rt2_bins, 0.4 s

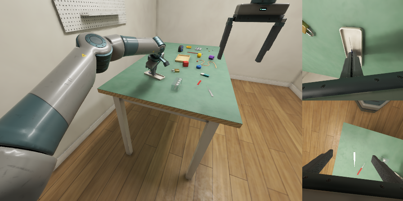R 697 -192 237, 0 0 -100, 0 100 0, 128. L 927 212 26, 53 20 -82, -81 41 -42, 2. Camera 140 22 388, 77 20 -60, 25 -97 0

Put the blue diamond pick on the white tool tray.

0 128 128 128 128 128 128 0 128 128 128 128 126 128 231
